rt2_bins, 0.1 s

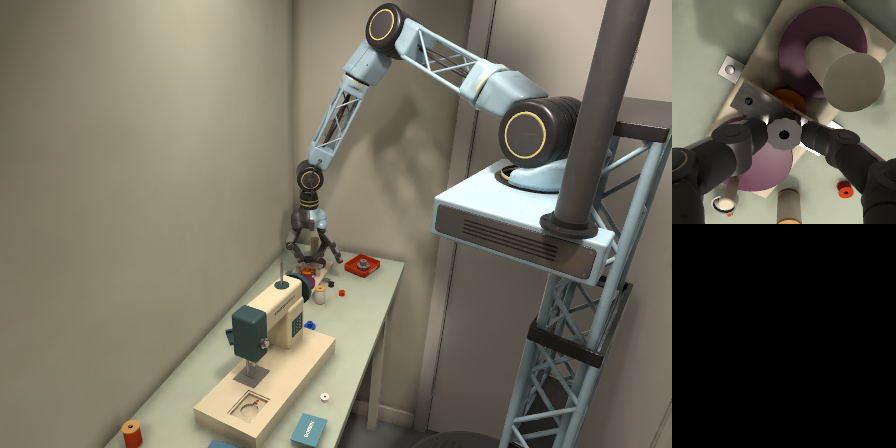R 700 0 82, 1 0 -100, -63 -78 -1, 23, tips 0 -24 175, 30 102 174, 0 22 177, -30 99 175. Camera -188 999 817, 56 -72 -42, -78 -63 3

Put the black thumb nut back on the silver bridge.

0 128 128 128 128 128 128 241 128 128 128 128 128 128 128 128 128 128 128 128
